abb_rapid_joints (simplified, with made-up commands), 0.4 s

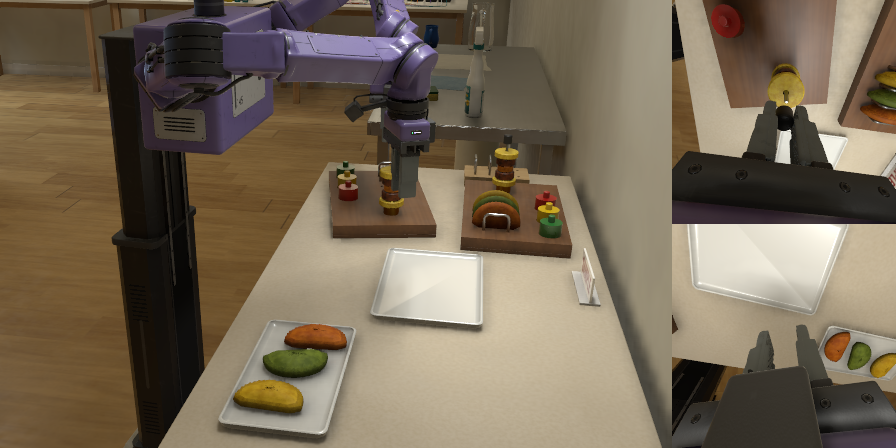R joints 125 56 57 102 -42 -100 42, 503 -285 215, 0 0 -100, 46 -89 0, 28. L joints 124 25 63 109 -39 -84 8, 427 51 206, 0 0 -100, 100 3 0, 19. Torso joints 813. Base. Camera 672 -1480 649, -21 90 -39, 97 23 1
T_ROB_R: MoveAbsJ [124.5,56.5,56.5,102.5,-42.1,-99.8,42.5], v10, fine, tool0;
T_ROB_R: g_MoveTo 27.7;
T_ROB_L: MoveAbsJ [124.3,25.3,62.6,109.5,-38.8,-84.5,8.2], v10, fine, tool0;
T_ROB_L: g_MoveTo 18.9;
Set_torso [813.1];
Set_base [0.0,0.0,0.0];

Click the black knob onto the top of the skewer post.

T_ROB_L: MoveAbsJ [123.5,24.9,62.1,109.0,-39.8,-83.8,7.9], v20, fine, tool0;
T_ROB_L: g_MoveTo 0.0;
Set_base [-0.1,0.0,0.0];
